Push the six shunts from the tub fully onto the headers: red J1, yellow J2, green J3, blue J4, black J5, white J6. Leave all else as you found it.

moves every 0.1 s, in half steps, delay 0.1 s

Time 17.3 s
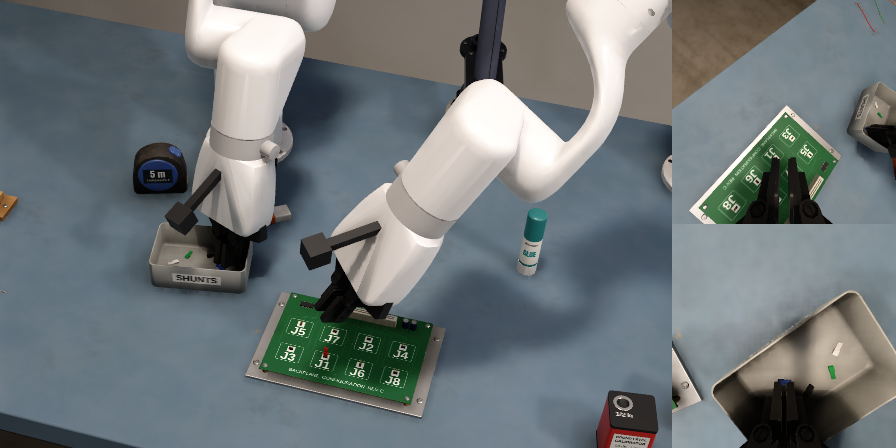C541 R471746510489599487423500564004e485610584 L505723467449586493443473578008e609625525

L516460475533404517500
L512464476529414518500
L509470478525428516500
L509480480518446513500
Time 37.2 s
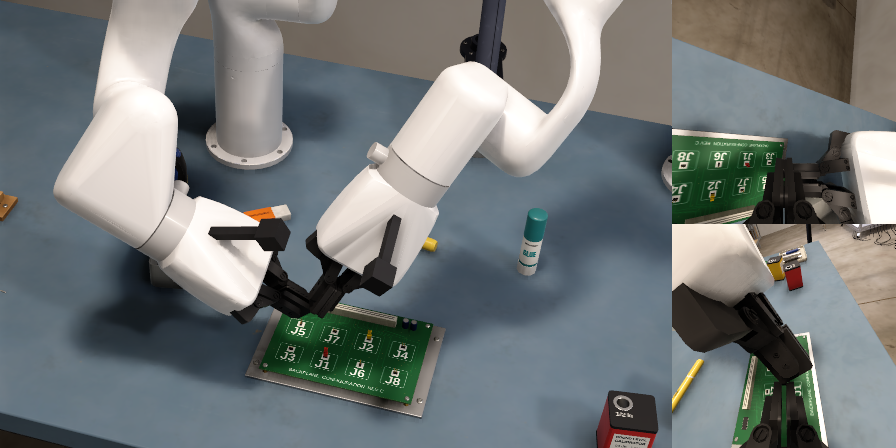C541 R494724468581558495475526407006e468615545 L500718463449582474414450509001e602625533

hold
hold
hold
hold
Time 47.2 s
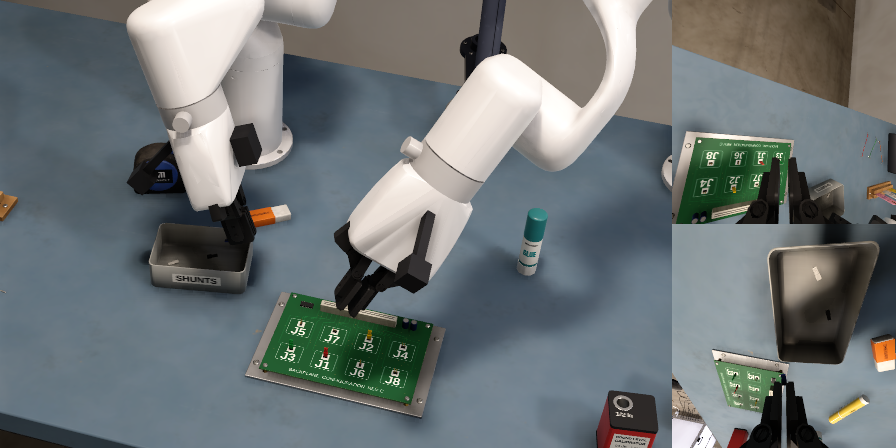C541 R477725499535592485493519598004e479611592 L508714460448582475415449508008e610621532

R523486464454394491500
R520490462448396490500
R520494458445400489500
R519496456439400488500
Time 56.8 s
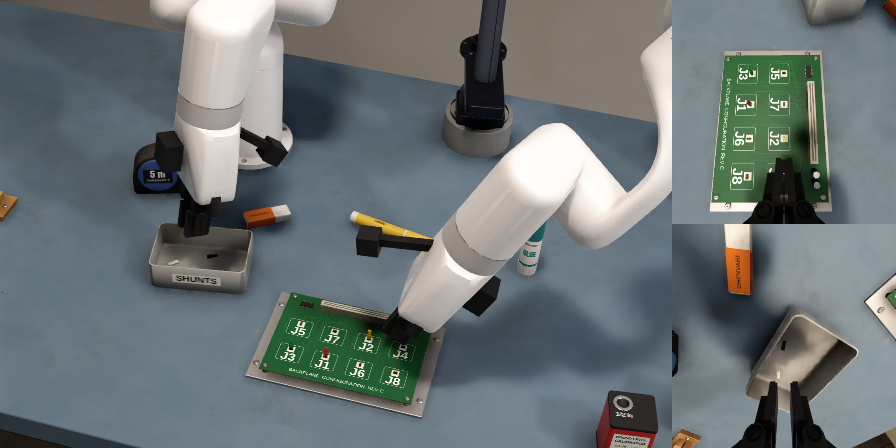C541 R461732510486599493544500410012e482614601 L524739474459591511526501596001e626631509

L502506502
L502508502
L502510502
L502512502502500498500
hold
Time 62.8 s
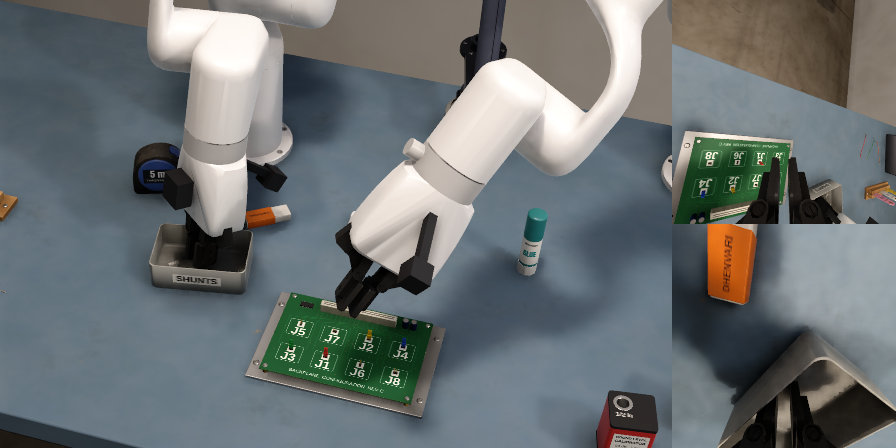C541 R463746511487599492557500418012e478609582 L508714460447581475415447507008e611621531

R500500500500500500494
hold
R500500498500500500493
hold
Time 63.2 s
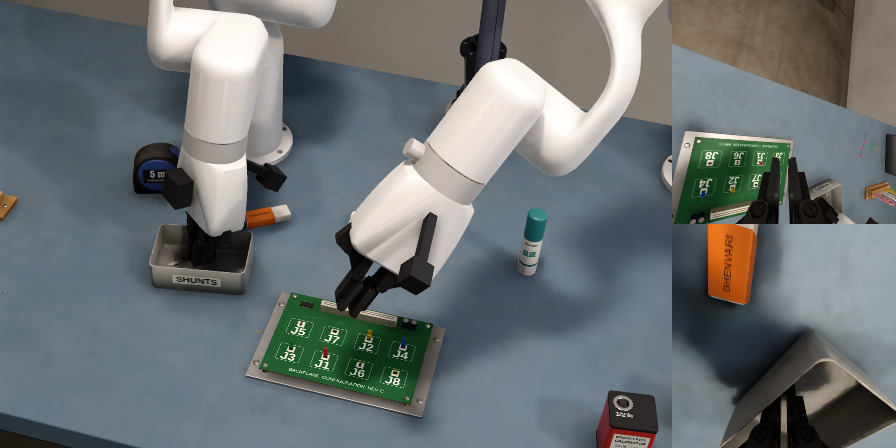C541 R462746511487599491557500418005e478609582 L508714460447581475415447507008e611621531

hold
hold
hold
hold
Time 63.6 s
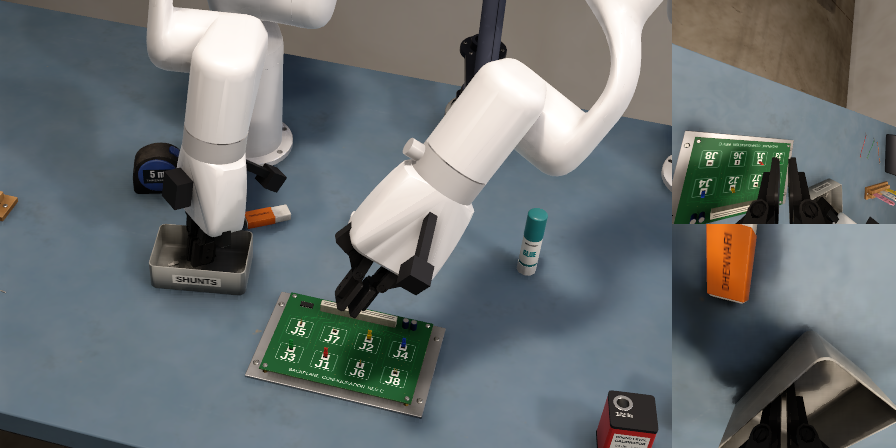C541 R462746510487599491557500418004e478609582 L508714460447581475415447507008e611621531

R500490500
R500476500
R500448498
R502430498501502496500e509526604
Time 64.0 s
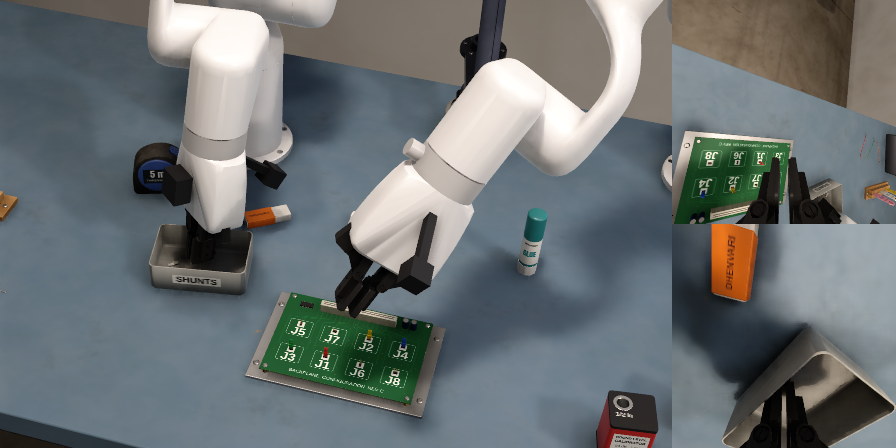C541 R462743510487599491557500418004e479611590 L508714460447581475415447507008e611621530

R514422475500518476500
R527432453503538453500
R541450429506550438500
R551466413509554434500
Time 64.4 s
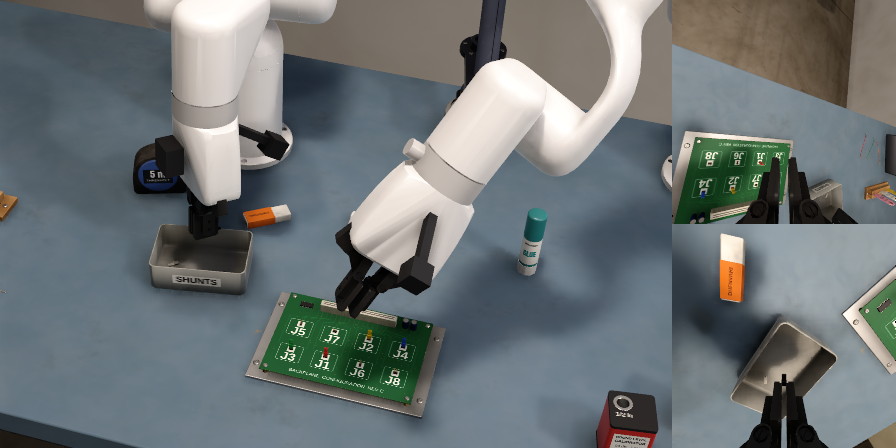C541 R466728504506599491541490409004e474612596 L508714460447581475415447507008e611621531

R558482408515552433500
R564486405521552432500
R568492406527550431500
R568496408530546432500 L498500500
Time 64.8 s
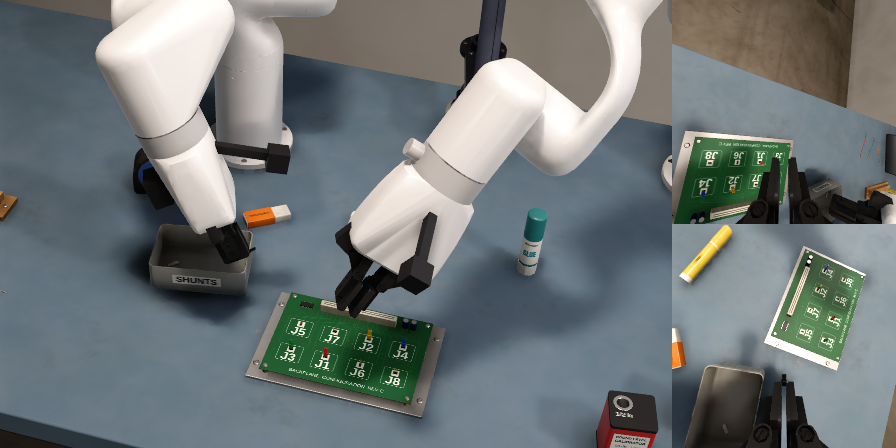C541 R478724486547588494501492400004e470609570 L508714460447581475415447507008e611621531

R565498416532538438500 L486498502
R559500430530530447500 L477496506
R547500450524522462500 L475498506
R534504470518514473500 L483504505
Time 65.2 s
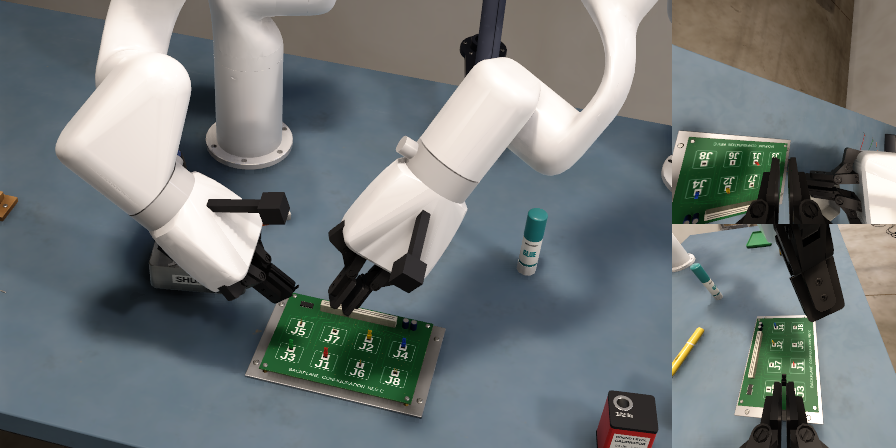C541 R492724470577563495477521405004e472614548 L505713461447581475415447508008e609622531

R518502485510508484500
L496502503
hold
hold
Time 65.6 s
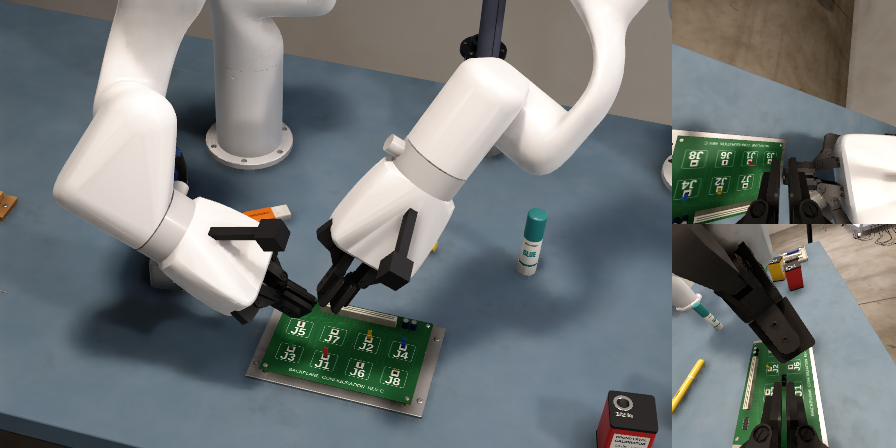C541 R494724468581558495476526407004e472615544 L503714461447581475415447507008e608623531

hold
L493510505
L485522508
L484526511502502500500
L489518506
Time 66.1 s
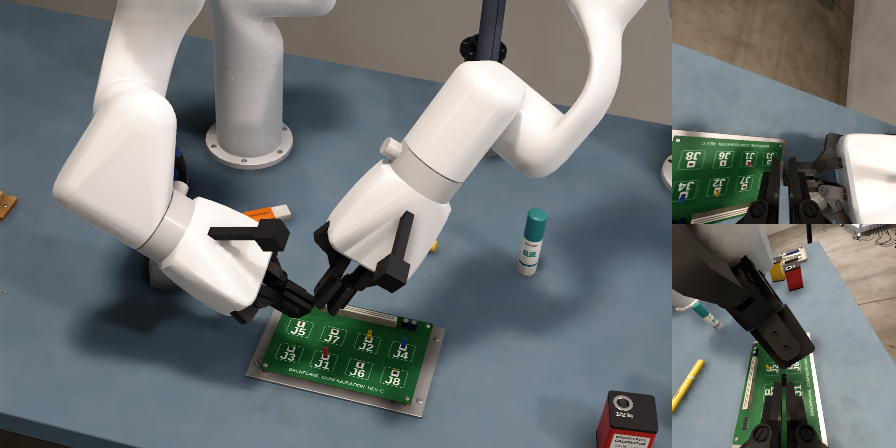C541 R494724468581558495476526407004e472615544 L502717463448581475415448508008e606624530

L494506503
L495508507
hold
hold
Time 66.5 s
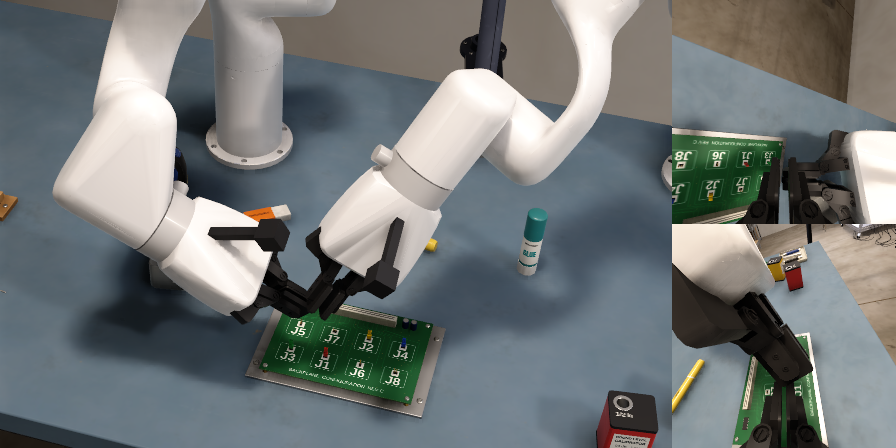C541 R494724468581558495476526407004e472615544 L500719464447581476415447508008e605625529

L502498498
L500498500500500500492
hold
L500500500
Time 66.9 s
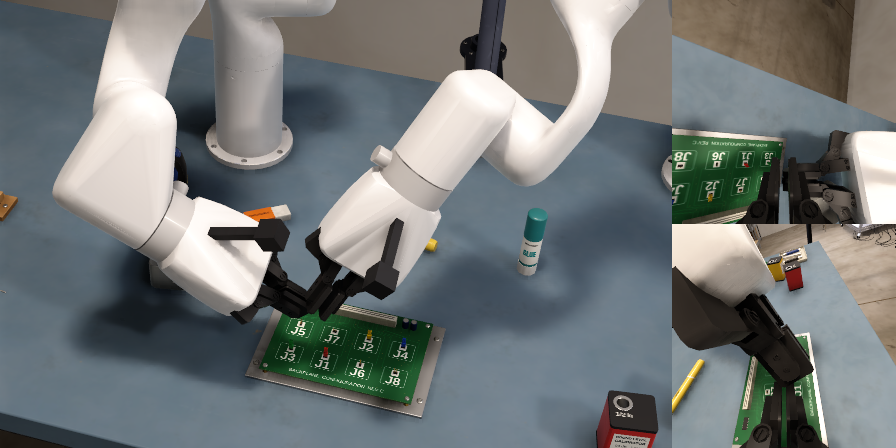C541 R494724468581558495476526407004e472615544 L500719463447581476415447508008e605625529

hold
hold
hold
hold
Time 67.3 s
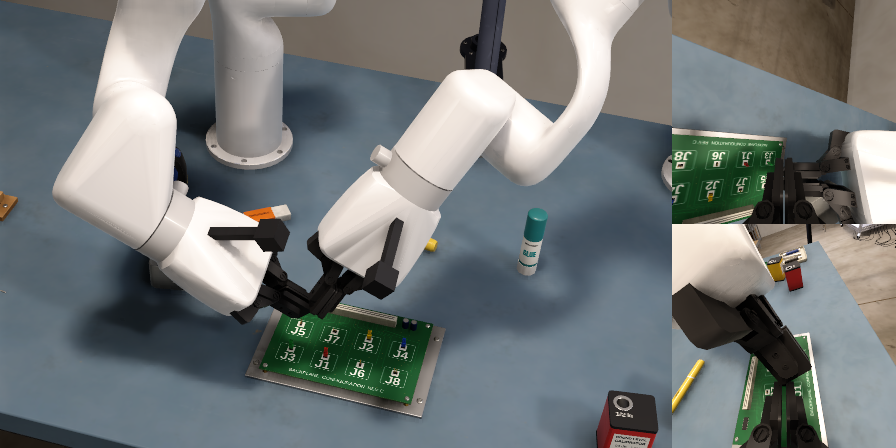C541 R494724468581558495475526407004e472615544 L500719463447581476415448508001e605625529

hold
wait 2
R500500502500500500510
R500500502500500500506
hold
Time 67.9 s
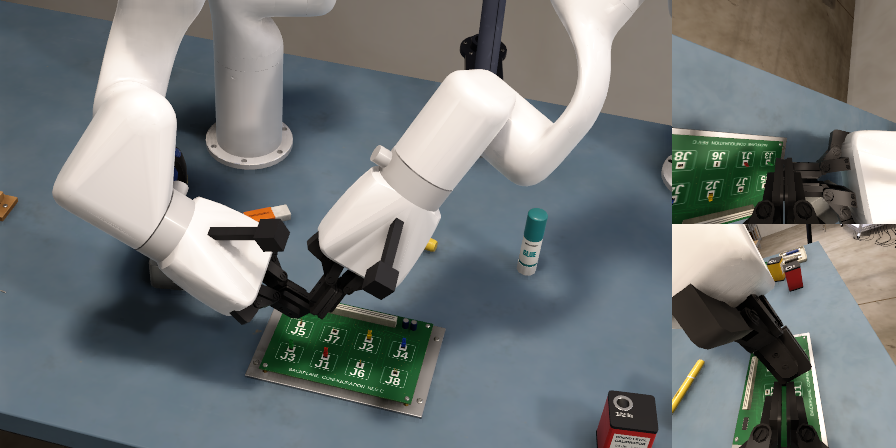C541 R494724468581558495475526407010e472615544 L500719463447581476415447508001e605625529

hold
hold
hold
R494500501 L500500500
R481500505 L502496500
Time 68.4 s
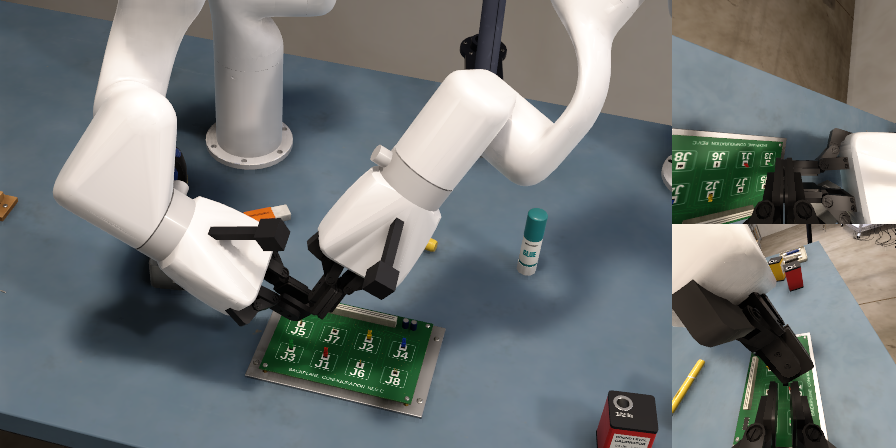C541 R494724468581558495476526407012e472615544 L500718463447581476415447508001e605625529

R460500515515512506500 L500504510493500493500
R442498530543532517500 L491520534480502479500
R435496549569552525500 L480548566468508463500
R436496565580568532500 L475564581455508449500
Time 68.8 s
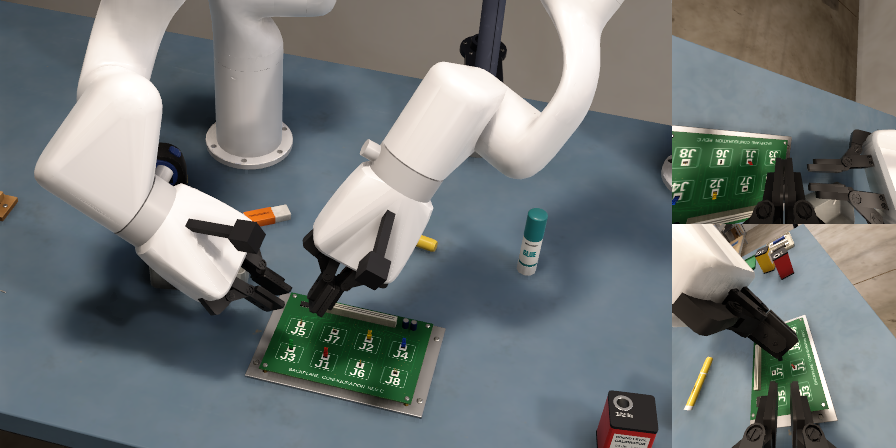C541 R484723474574567496455545423012e471613551 L499723469457584468410460515001e598625539

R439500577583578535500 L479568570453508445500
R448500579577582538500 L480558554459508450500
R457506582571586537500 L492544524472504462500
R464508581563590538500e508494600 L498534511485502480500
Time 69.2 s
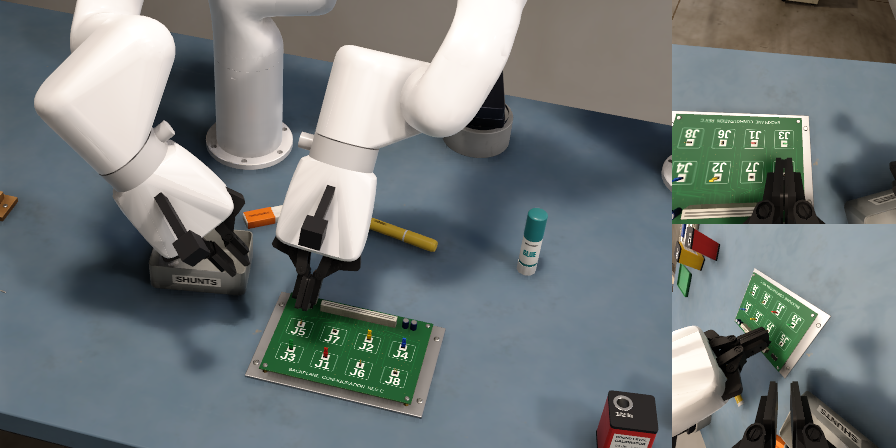C541 R473724489555584500417554489012e469609570 L496735480483583447403497526001e582635559

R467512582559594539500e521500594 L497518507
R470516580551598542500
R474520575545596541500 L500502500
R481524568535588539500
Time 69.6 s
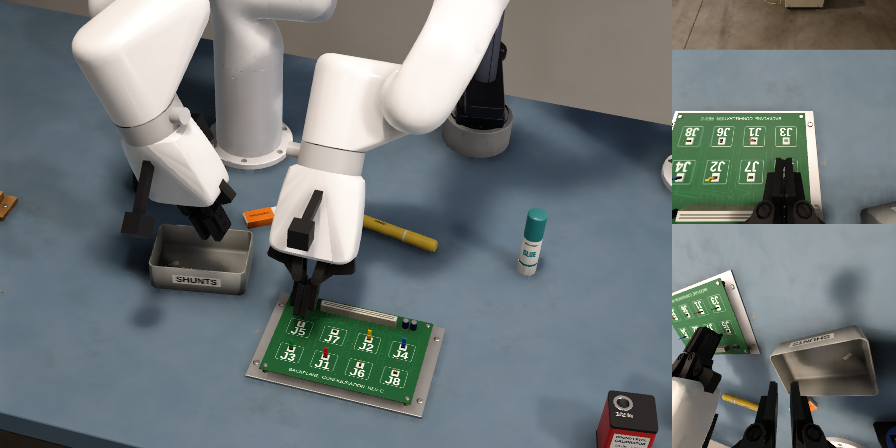C541 R467727505531595503424523561012e474610588 L496737481485582445404500526001e580637560

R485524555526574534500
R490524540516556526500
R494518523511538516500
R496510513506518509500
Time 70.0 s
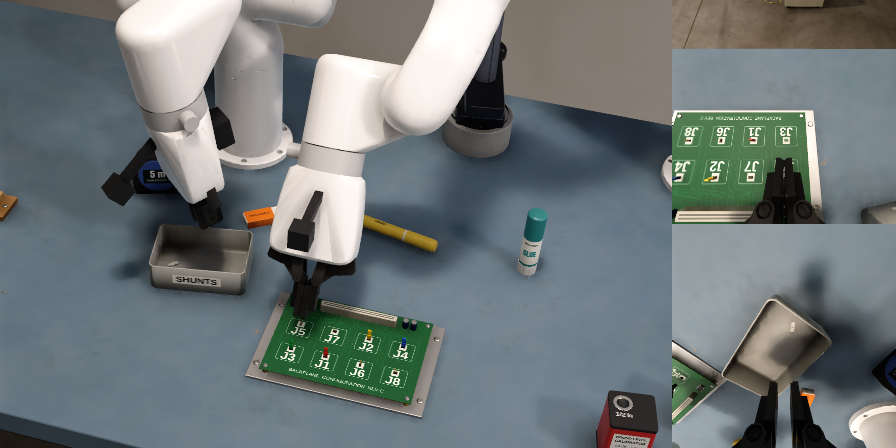C541 R464731514515599507456501590012e480612594 L496738481485582445404500526001e580637560

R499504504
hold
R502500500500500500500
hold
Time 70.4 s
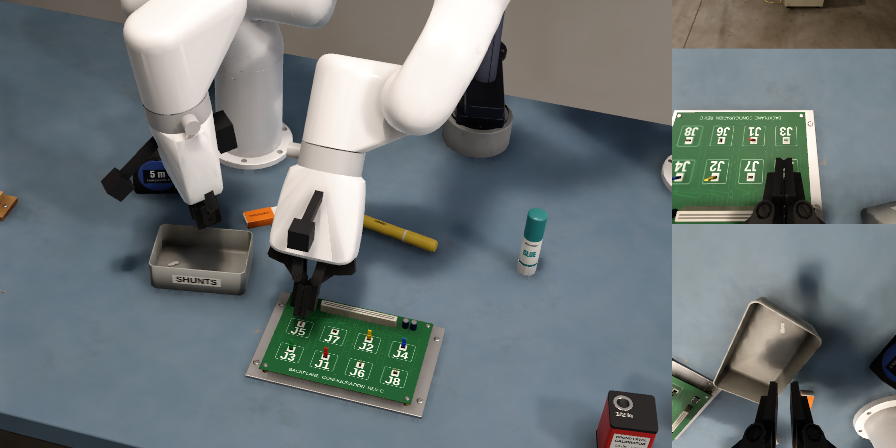C541 R464731514514599507456500590012e480612594 L496738481485582445404500526001e580637560

R500500500
L500500500494500501500
L500500502486500502500
L501502504482500503500
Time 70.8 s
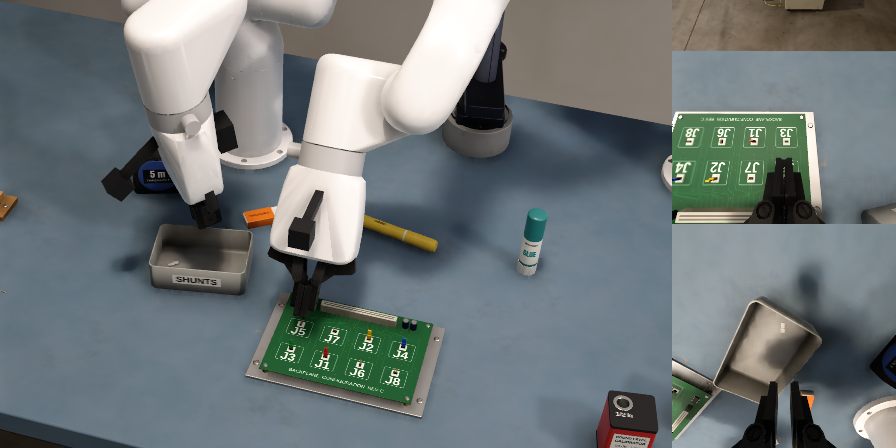C541 R464732514514599507456500590012e480612594 L496737481484580442403500526001e580638563

L500500502485500505500
L500498500490500504500
hold
hold
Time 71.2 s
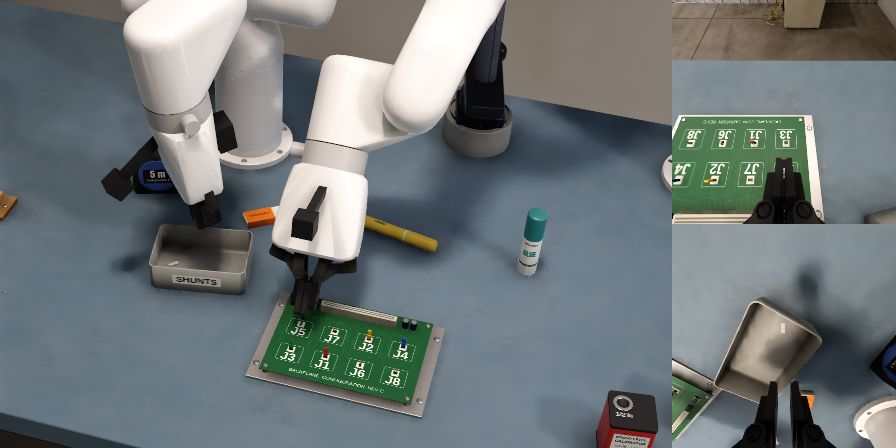C541 R464731514514599507456500590012e480612594 L496737481482575436404500526001e578640568

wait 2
L498500500
L496502501
hold
L498504500
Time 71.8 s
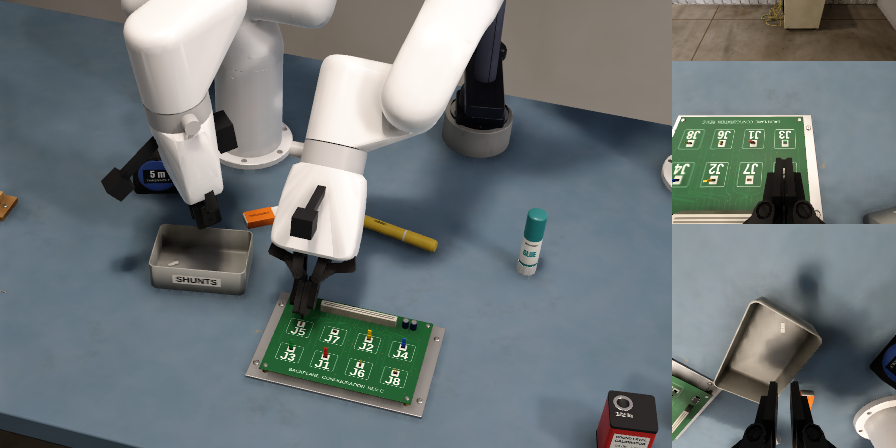C541 R464731514514599507456500590012e480612594 L495738481482575436404500526001e578641568

L500502500
L500504500
L502506502
L502508500
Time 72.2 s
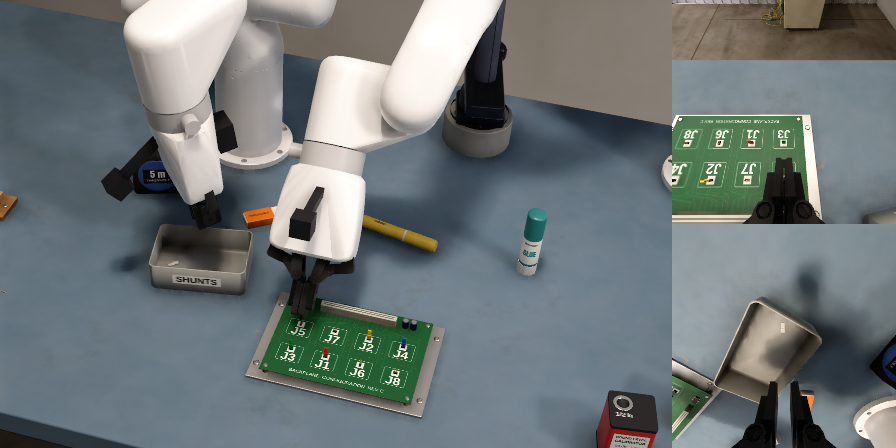C541 R464731514514599507456500590012e480612594 L495738481482575436404500526001e578641568

hold
L502506500
hold
hold
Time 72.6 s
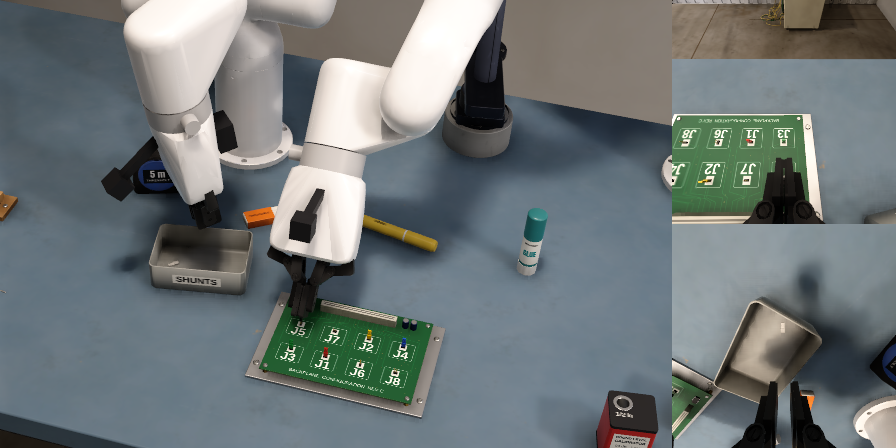C541 R464731514514599507456500590012e480612594 L495739481482575436404500526001e578641568

hold
L502504502
L502508502
L502510502
L502512502
L502510502
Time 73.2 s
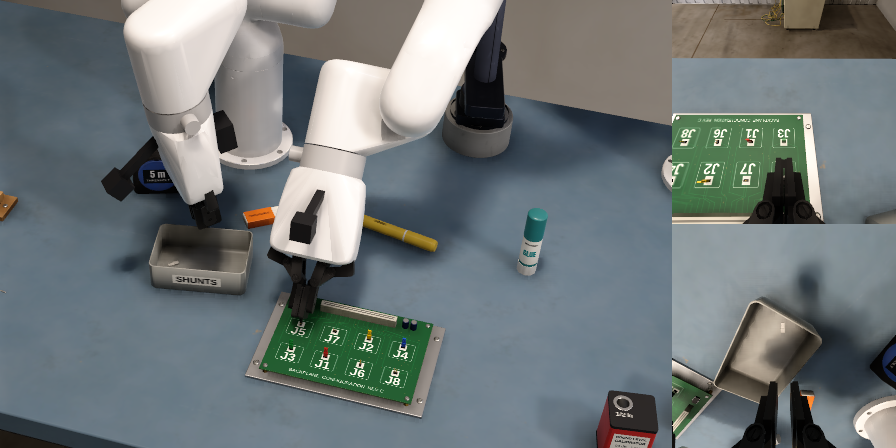C541 R464731514514599507456500590012e480612594 L495739481482575436404500526001e577642569

hold
hold
R475514486 L502506502500500498510
R453530475 L500504500500500498506
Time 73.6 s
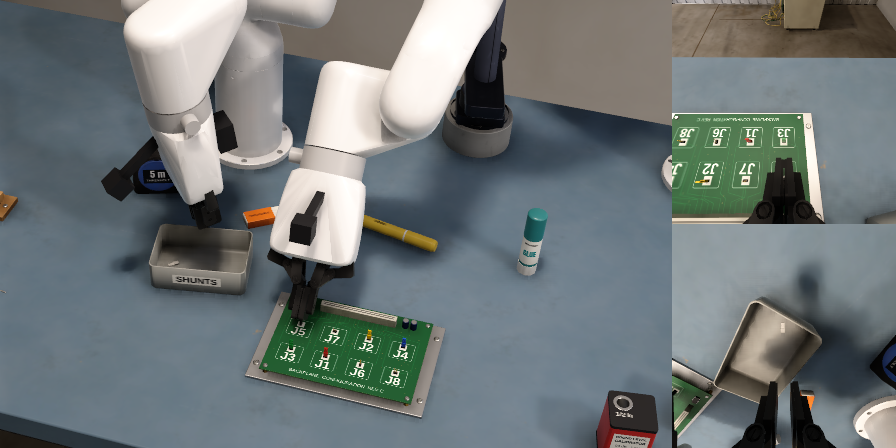C541 R464732514514599507456500590012e480611592 L495740481482575436404499526001e577642569

R460540480 L500502500
R482542491
R498546498
R500544500
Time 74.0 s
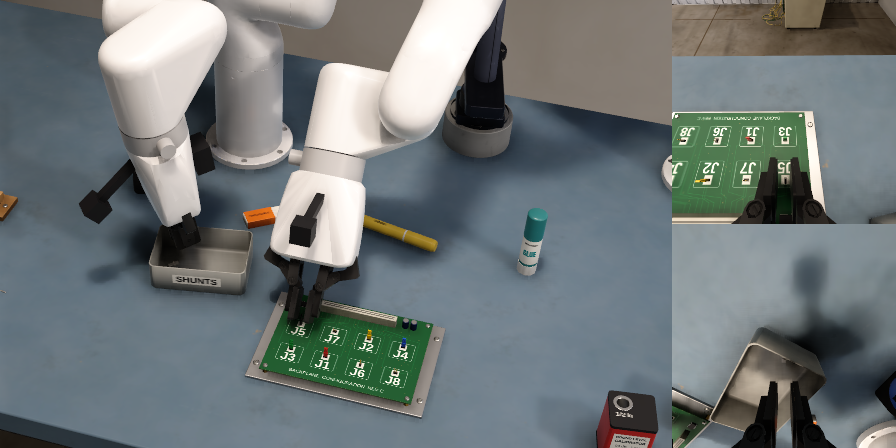C541 R457741510514599507456500590012e475609578 L495740481483575436404500526012e577642568

R500534502
R500520500498500502488 L500496500
L500484500
R500502500500500500500 L503466495505498505497
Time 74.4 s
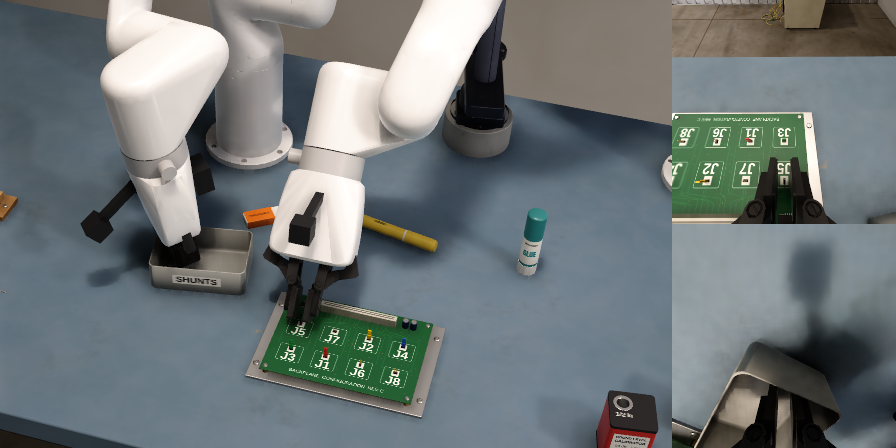C541 R457746510514599507456500590008e473609573 L495739481483575436404500526012e577642568

R500502502 L516434473524498524500
L537410443544496546500
L551402417551494553500
R500502500 L547422426550496549500e619436359
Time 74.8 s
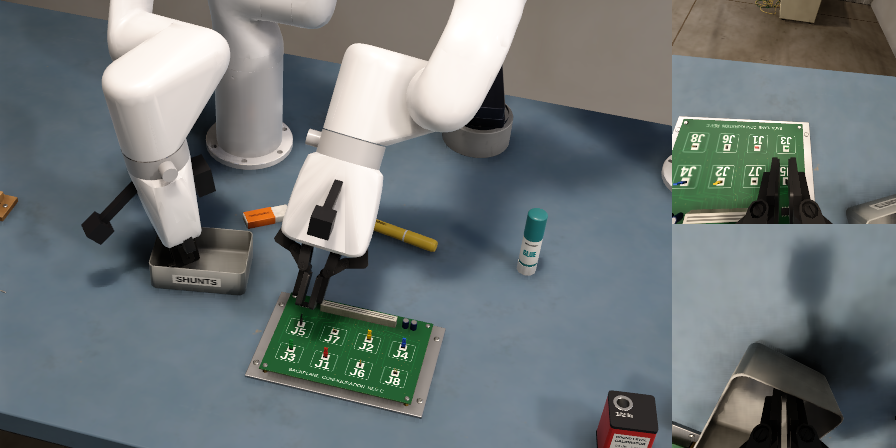C541 R457746510514599507456500590004e473609573 L501724471466582454406472519008e592626550

L536440437545498539500e603466388
R500502500 L535448440535498531500
L524466460526500520500
L508484487
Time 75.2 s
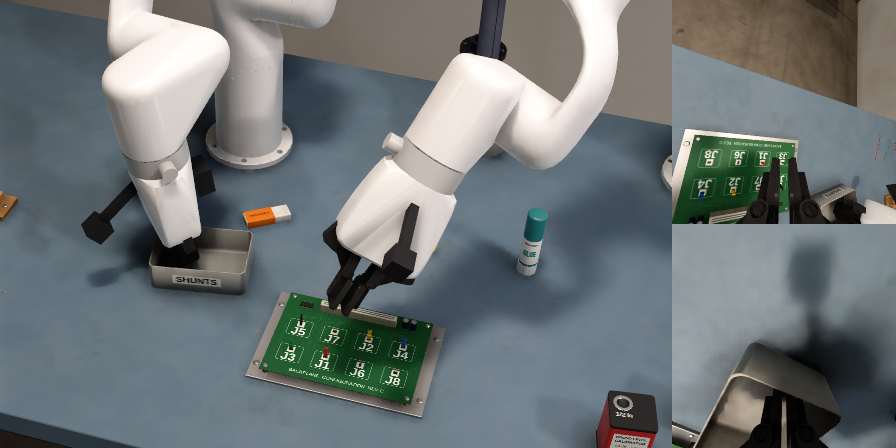C541 R457746510514599507456500590004e473609573 L508715461450582472414450509008e609621533

hold
hold
hold
hold
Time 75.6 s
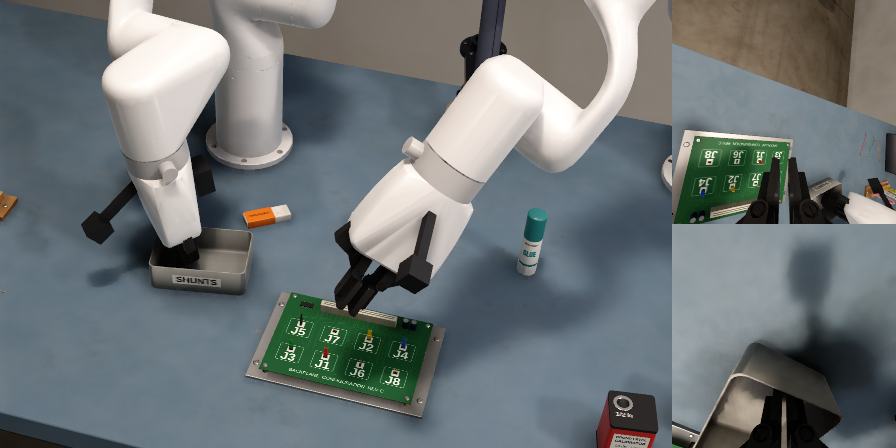C541 R457746510514599507456500590004e473609573 L508714460448581475415448508008e610621532

hold
R500490500 L500500500
R500476500
R500448498
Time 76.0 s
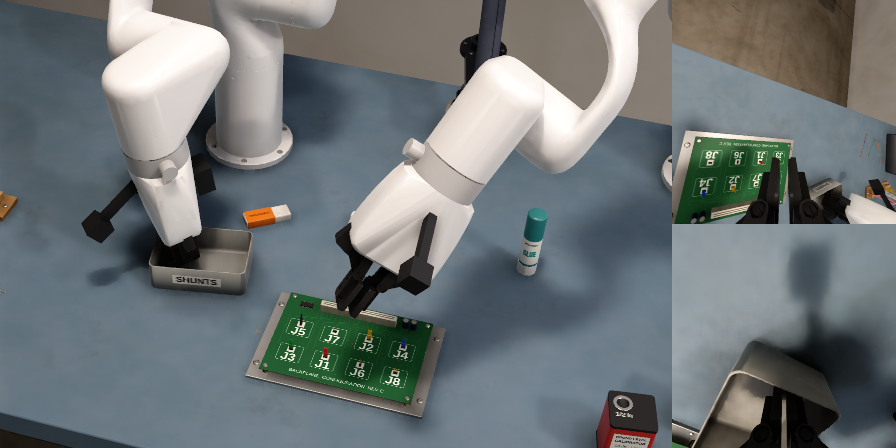C541 R457743510514599507456500590004e474609575 L508714460448581475415448508008e610621532

R504430497500494498500
R513422482489462484500
R527432469483426468500
R543446451471404458500
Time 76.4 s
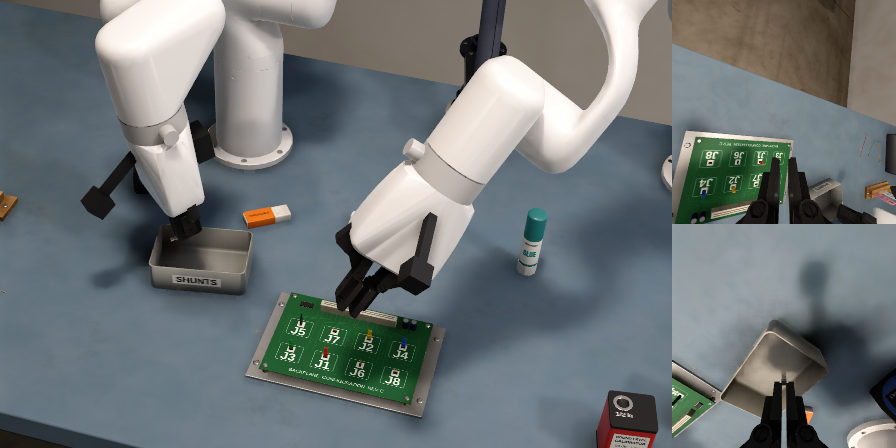C541 R460730507522597505436511576004e476610587 L508714460448581475415448507008e610621531

R551462439463398457500
R556476432454398457500
R557484426447400458500
R561492423439406459500
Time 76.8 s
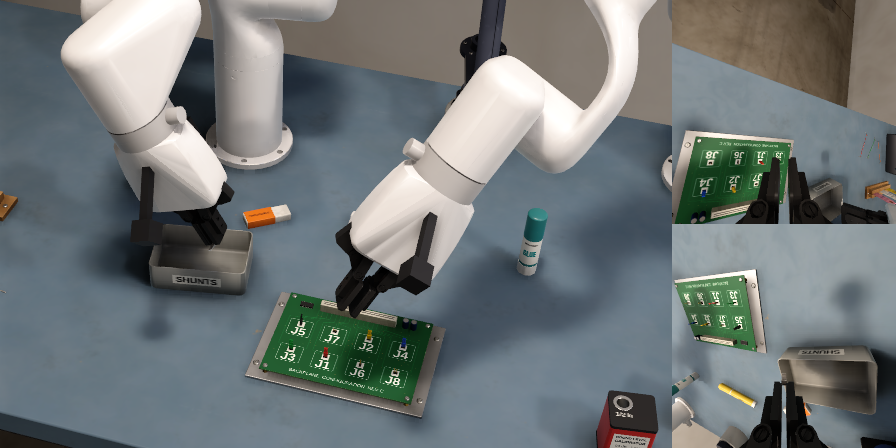C541 R471724495547588502412547510003e471609576 L508714460448581475415448508008e610621532

R562496421433410460500
R566498418425414462500
R567500416421418462500 L498500500
R563502425424432466500 L486498502
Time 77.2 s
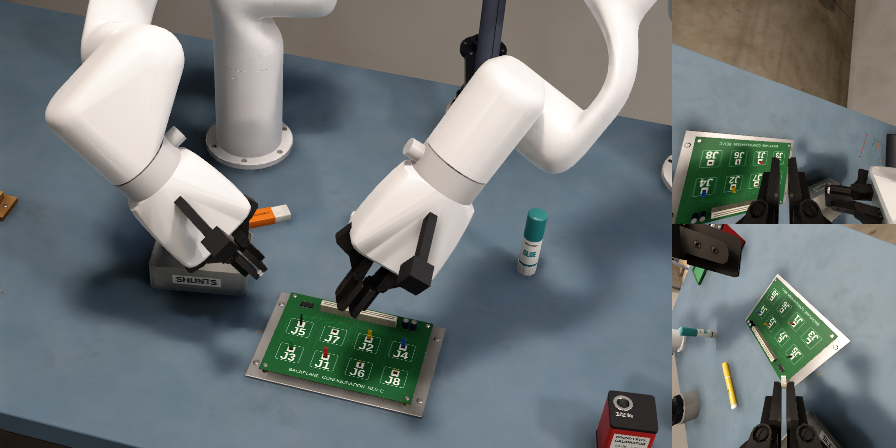C541 R484723478569572498443552436004e470611557 L508714460448581475415448507008e610621532

R557504438433446472500 L474496504
R545504454446462478500 L473498508
R534504470463474486500 L483504507
R516502485481488493500 L492506503
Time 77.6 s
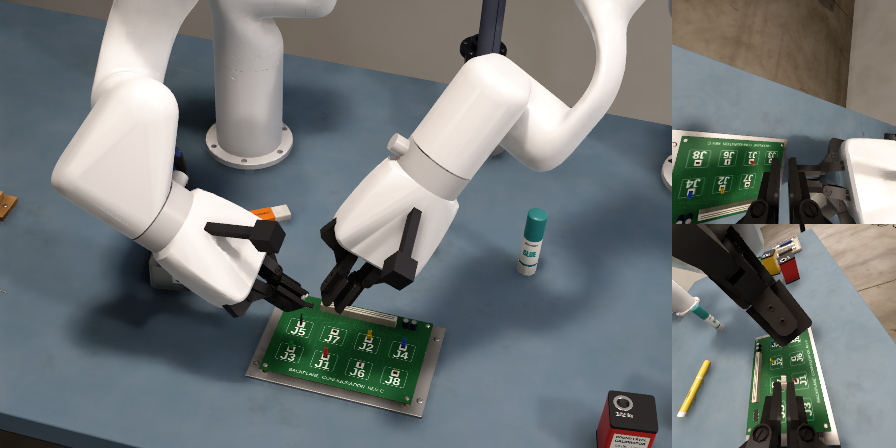C541 R494724468581559495475527407004e471615545 L504714461448582475415448507008e608622532

hold
R502500500498500498500
hold
hold
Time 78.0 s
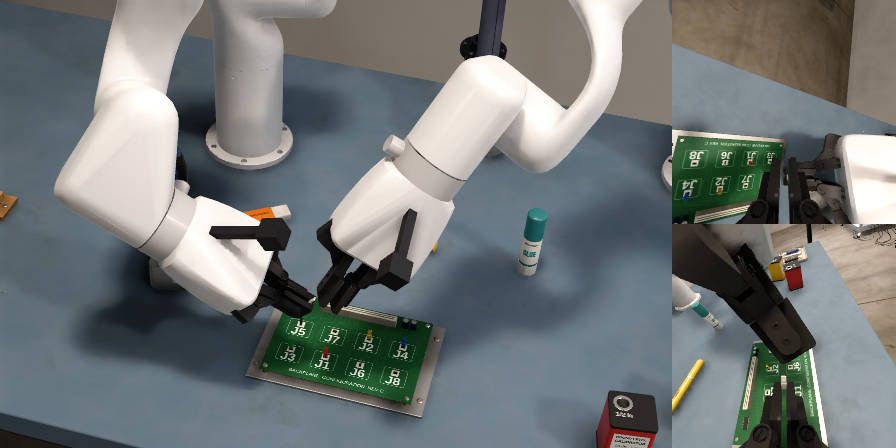C541 R494724468581558495475526407004e471615545 L503714462448581475415448508008e607623532

hold
L491508506
L483516509
L482522513
L489518506
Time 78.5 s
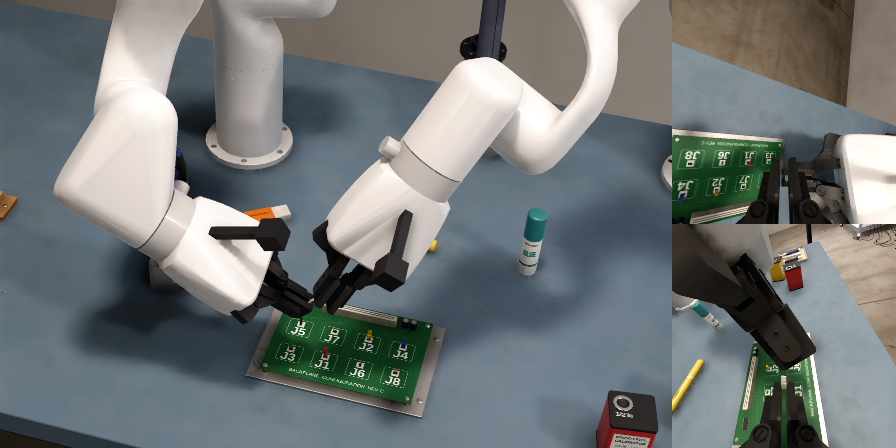C541 R494724468581558495475526407004e471615545 L501717463448582475415448508008e605624531

L494510501
L494506503
hold
hold
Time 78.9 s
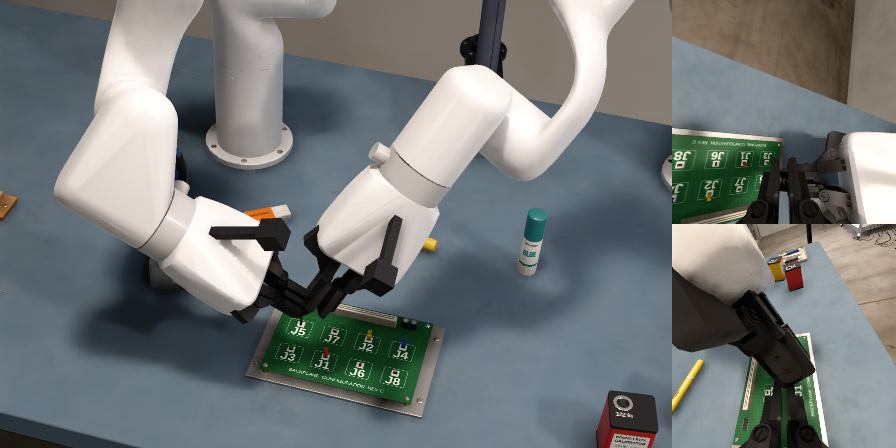C541 R494724468581558495475526407004e471615545 L500718463448581475415448508008e604625531

hold
L500500502500500500492
hold
hold
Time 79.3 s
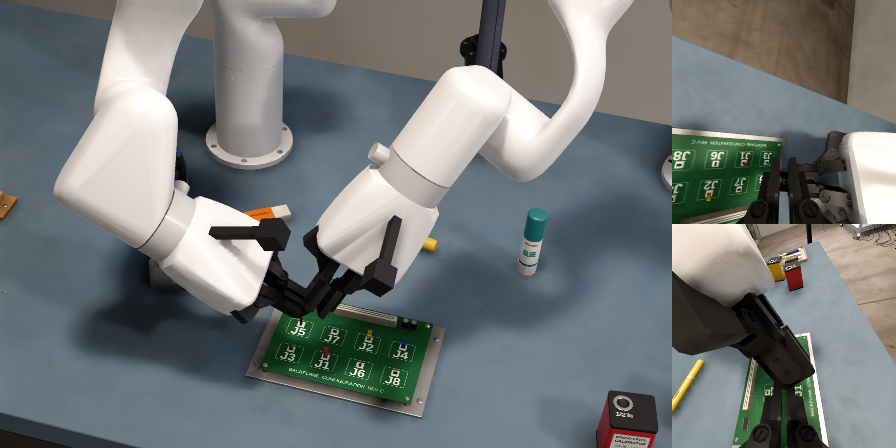C541 R494724468581558495475526407004e471615545 L500718464448581475415448508004e604625531

hold
hold
hold
R498500498500500500510
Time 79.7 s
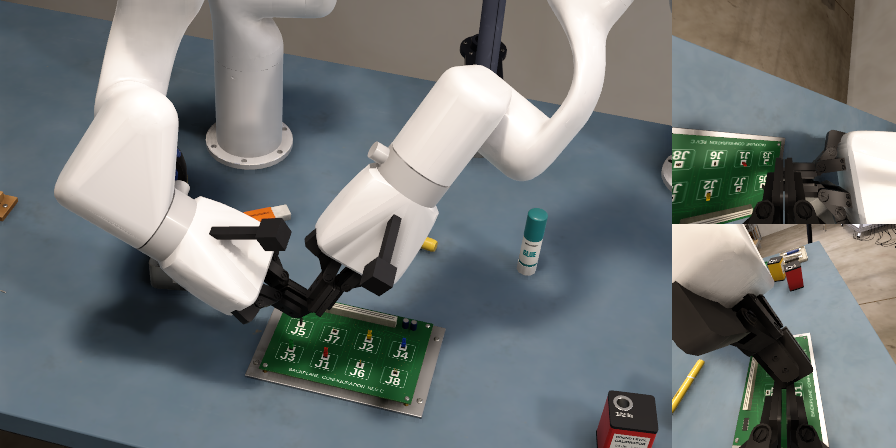C541 R494724468581558495476526407004e471615545 L500718464448581475415448508001e604625531

R498500498500500500506
hold
R500500500 L500500500
hold
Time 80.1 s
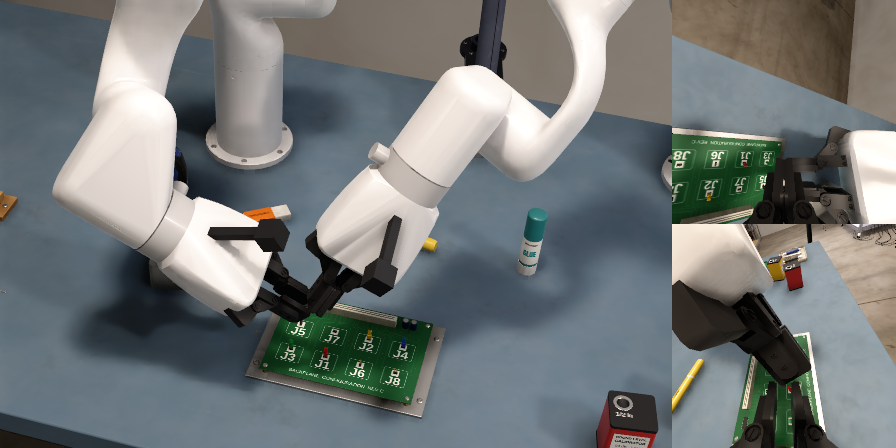C541 R494724468581558495476526407012e471615544 L500718464448581475415448508001e604625531

hold
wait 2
R492500503 L502498500
R481500505 L504496497
R449500512495500505540 L512504500493502493500
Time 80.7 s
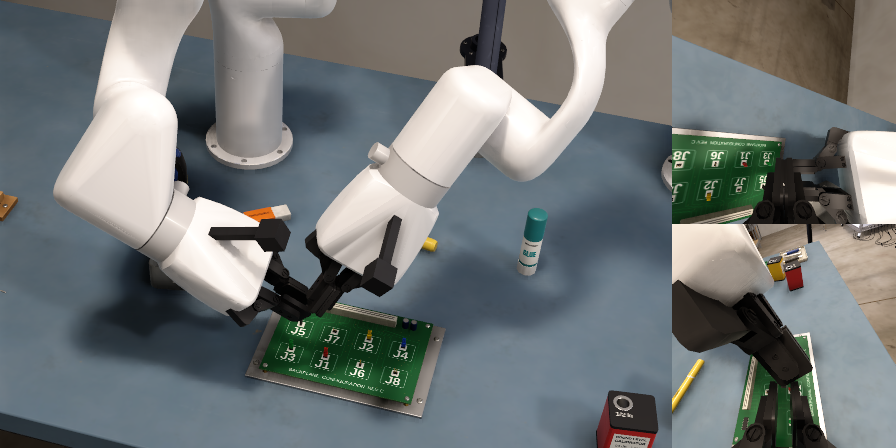C541 R493724469581558495476526407012e470615545 L500718464448581475415448508001e604625531

R412498520484498515540 L525526504481504481500
R383500527475500522540 L536552512466506463500
R383504529473498523540 L546572511455508449500
R407512525479498520536 L542572509455508445500
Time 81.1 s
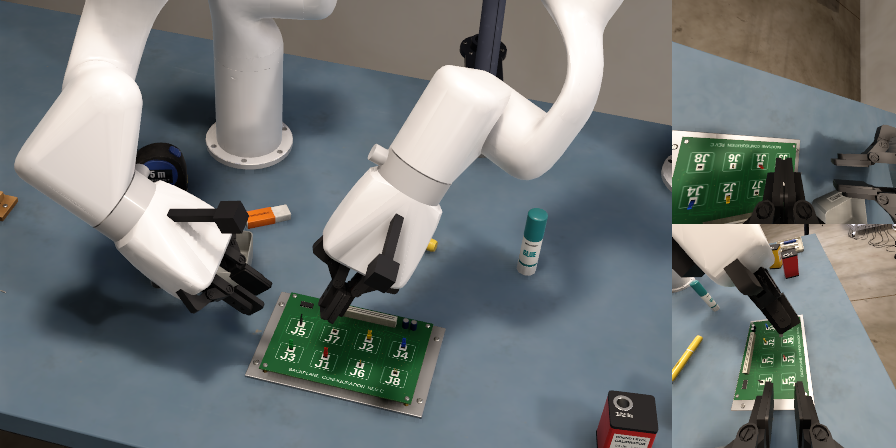C541 R475724473575565488474512404028e468613551 L506725465461585464408465517001e595626542

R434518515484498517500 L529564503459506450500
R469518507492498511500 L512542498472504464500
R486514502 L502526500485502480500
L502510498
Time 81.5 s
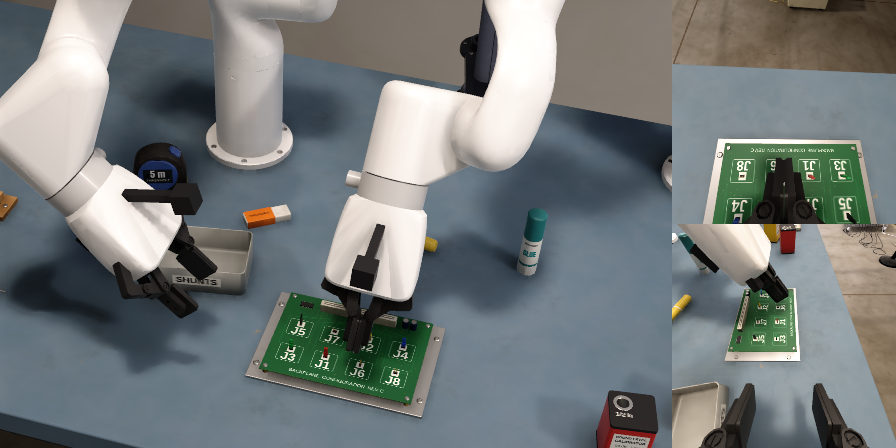C541 R464727476568571482475500403060e467613552 L511737465485582445403500526001e583634556

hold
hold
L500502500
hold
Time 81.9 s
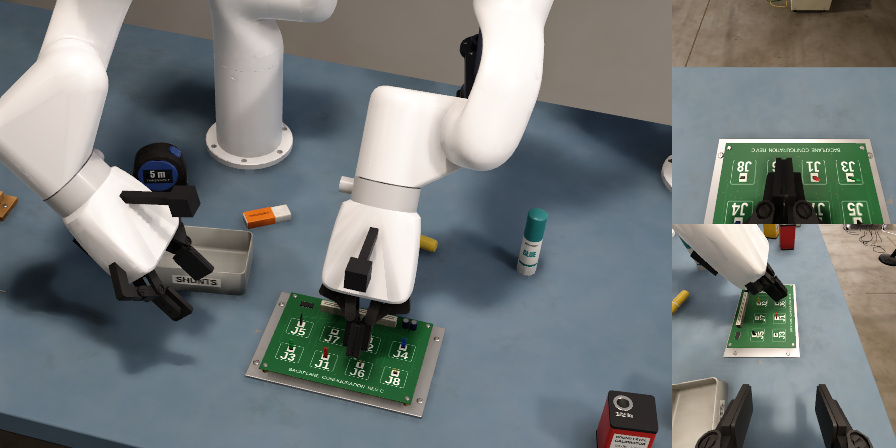C541 R463727475568571482475500403060e466613552 L511738466485582444403500526001e583635556

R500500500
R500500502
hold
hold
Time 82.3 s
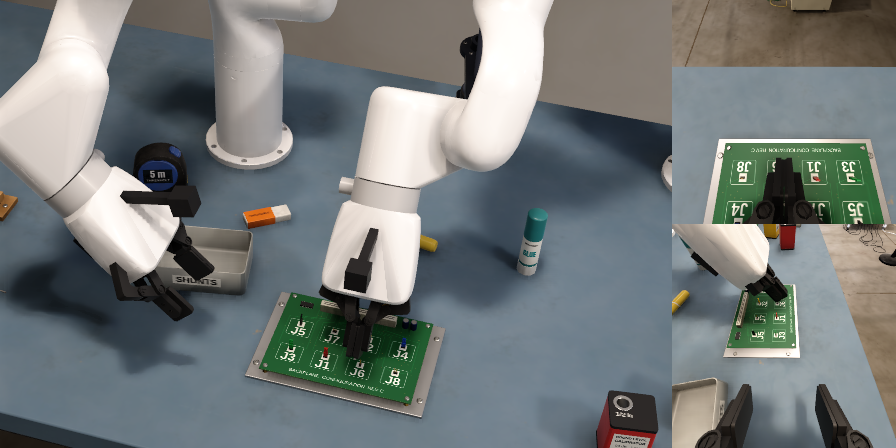C541 R464727476568571482475500403060e467613552 L511738466485582444403500526001e583635556

hold
L504500497512500496500
L505502495521500495500
L507498491521500495500
L502500500518500497500
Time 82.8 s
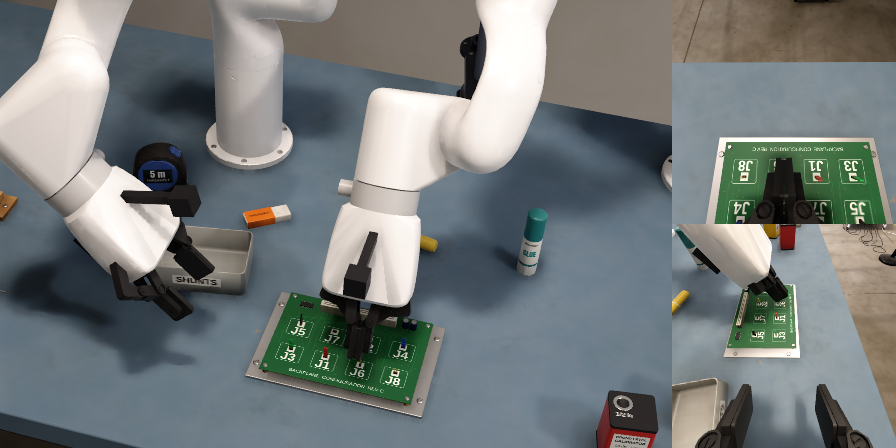C541 R463727476568571482475500403060e467613552 L512738464487587451403500526001e586632549

L500498502510500498500
hold
hold
hold
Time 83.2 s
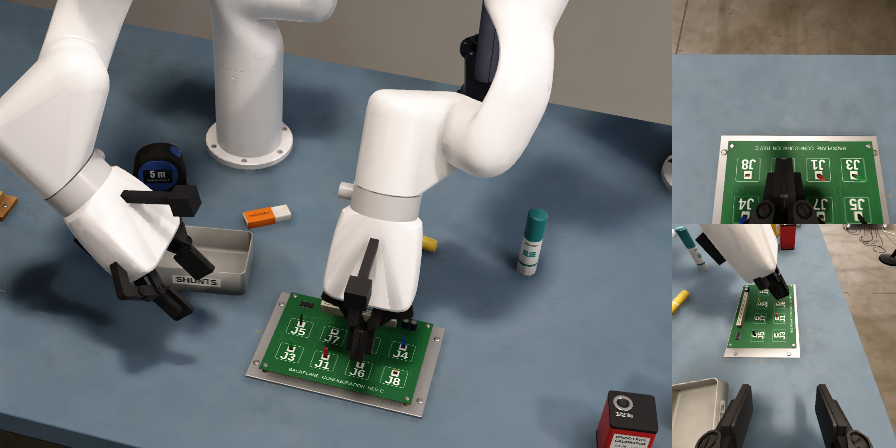C541 R464727476568571482475500403060e467613552 L512738465488589457403500526001e587632547

hold
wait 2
L502502500
hold
L502504500
